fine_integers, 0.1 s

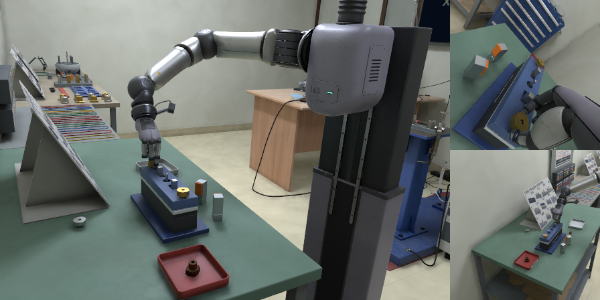R 462 -249 104, 0 0 -100, 30 95 0, 9, tips 9 26 104, 14 57 105, 5 37 59, -8 34 53. Base. Camera 886 547 436, -61 -73 -31, -78 63 5
46229,-24945,10408,-4777,-31039,35,884,881,2561,10406,1401,5713,10508,488,3697,5910,-804,3388,5276,0,0,0

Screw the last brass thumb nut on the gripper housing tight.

46261,-24893,10461,-8259,-30295,19,0,1714,5972,8677,1891,2359,8831,488,3697,5675,-804,3391,5118,0,-2,-1
